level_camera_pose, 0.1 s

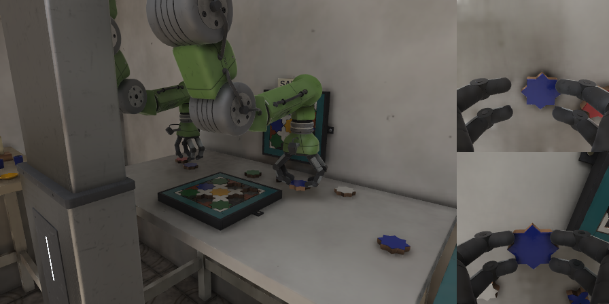R 195 302 793, 1 100 0, -89 1 46, 37, tips 18 -27 130, 18 27 130, -18 26 130, -18 -26 130. L -155 323 1127, 0 100 -1, -61 1 79, 47, tips 18 31 130, 18 -31 130, -18 -31 130, -18 32 130. Base. Camera 362, 0 25 97, 100 1 0
R549576448501600500411501546037t500500500i500500500m500500500r500500500 L461581532500600499439501579047t500500500i500500500m500500500r500500500 B500500500

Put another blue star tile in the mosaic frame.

R536575448501600500415501553023t500510496i500485494m500485494r500515494 L461584534500600500440500580046
